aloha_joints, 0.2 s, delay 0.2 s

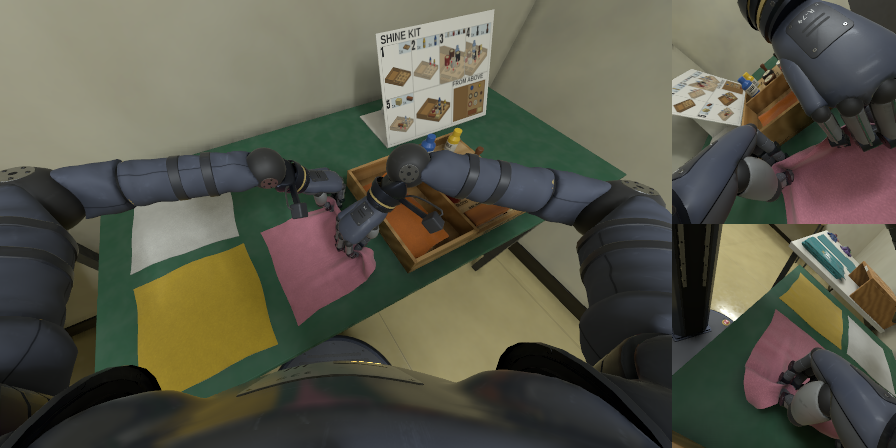R joints 67 42 -80 118 94 -69 -44, 364 -69 35, 3 -8 -100, -41 91 -9, 0, tips 14 51 119, 22 59 125, 3 59 125, -13 57 121, -28 58 109. L joints 77 35 -95 107 67 -37 13, 487 -15 32, 5 -12 -99, -40 91 -13, 0, tips 15 -42 123, 21 -54 126, 3 -51 125, -13 -54 122, -29 -56 110. Torso joints 629. Base. Head -3 57. Camera 120 -4 526, 54 -3 -84, -5 -100 0
[1.345, 0.608, -1.662, 1.871, 1.166, -0.651, 0.228, 0.00, 0.015, -0.042, 0.123, 0.021, -0.054, 0.126, 0.003, -0.051, 0.125, -0.013, -0.054, 0.122, -0.029, -0.056, 0.110, 1.170, 0.740, -1.402, 2.055, 1.643, -1.200, -0.769, 0.00, 0.014, 0.051, 0.119, 0.022, 0.059, 0.125, 0.003, 0.059, 0.125, -0.013, 0.057, 0.121, -0.028, 0.058, 0.109, 0.629, 0.000, 0.000, 0.000, -0.051, 1.002]

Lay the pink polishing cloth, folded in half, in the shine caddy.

[1.345, 0.608, -1.663, 1.871, 1.166, -0.651, 0.228, 0.25, 0.015, -0.028, 0.125, 0.021, -0.066, 0.126, 0.004, -0.066, 0.125, -0.013, -0.066, 0.122, -0.028, -0.068, 0.109, 1.170, 0.741, -1.402, 2.055, 1.644, -1.200, -0.769, 0.25, 0.015, 0.027, 0.124, 0.021, 0.065, 0.125, 0.004, 0.065, 0.125, -0.013, 0.065, 0.121, -0.028, 0.068, 0.109, 0.629, 0.000, 0.000, 0.000, -0.053, 0.999]
